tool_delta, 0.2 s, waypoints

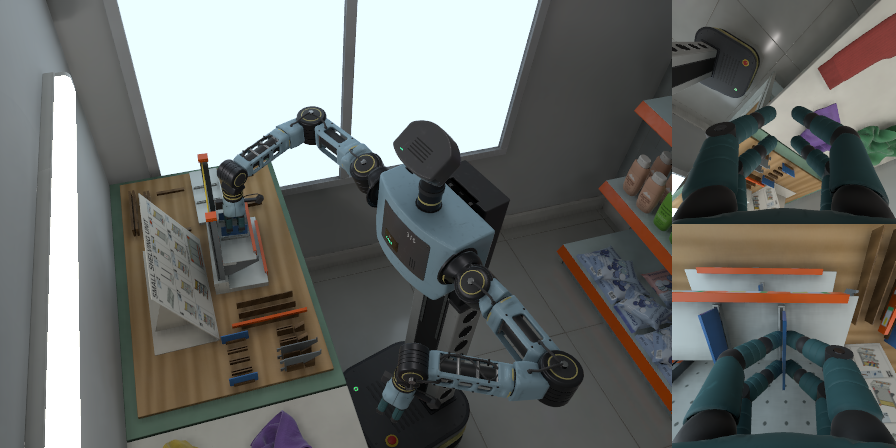R -289 1415 1304, -7 100 -3, 25 -1 -97, 0, tips 18 -6 130, 19 7 130, -19 6 130, -19 -7 130. L 163 1360 683, -11 99 6, -48 0 -88, 15, tips 19 15 131, 19 -16 131, -19 -15 131, -19 16 131. Base. Camera 1611, 2 73 68, 100 -2 0

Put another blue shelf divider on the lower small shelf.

R500498505t500514493i500478487m500476486r500521487 L500500500500500500501t500500499i500500499m500499500r500500500
